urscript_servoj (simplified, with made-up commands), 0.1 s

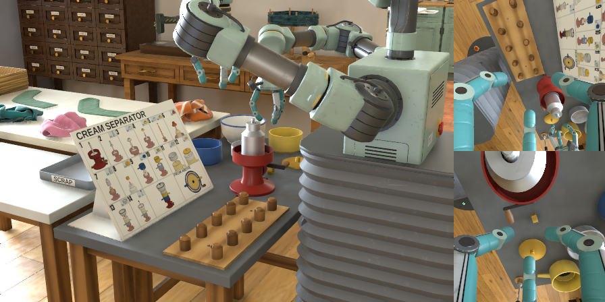R joints 102 50 -94 111 -118 112 -111, 457 -252 196, 0 0 -100, 71 -70 0, 47, tips 0 -32 147, 27 16 146, -27 16 147. L joints 119 28 -85 97 -109 131 37, 437 109 382, 0 0 -100, 98 19 0, 67, tips 0 42 146, 36 -21 146, -36 -21 147. Torso joints 273. Base. Camera -263 1374 675, 45 -84 -32, -88 -47 0
right: servoj([1.7813, 0.8810, -1.6481, 1.9435, -2.0531, 1.9529, -1.9390])
right: rq_move(170)
right: set_thumb([0.000, -0.032, 0.147])
right: set_index([0.027, 0.016, 0.146])
right: set_middle([-0.027, 0.016, 0.147])
left: servoj([2.0838, 0.4800, -1.4869, 1.6904, -1.8997, 2.2831, 0.6525])
left: rq_move(134)
left: set_thumb([0.000, 0.042, 0.146])
left: set_index([0.036, -0.021, 0.146])
left: set_middle([-0.036, -0.021, 0.147])
set_torso([0.273])
set_base([0.000, 0.000, 0.0000])

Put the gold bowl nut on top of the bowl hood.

right: servoj([1.7061, 0.9029, -1.6240, 1.9224, -2.1074, 1.9399, -1.6250])
right: set_thumb([0.000, -0.032, 0.146])
right: set_index([0.028, 0.016, 0.147])
left: set_index([0.036, -0.020, 0.146])
left: set_middle([-0.037, -0.021, 0.147])
set_base([0.000, 0.000, -0.0004])
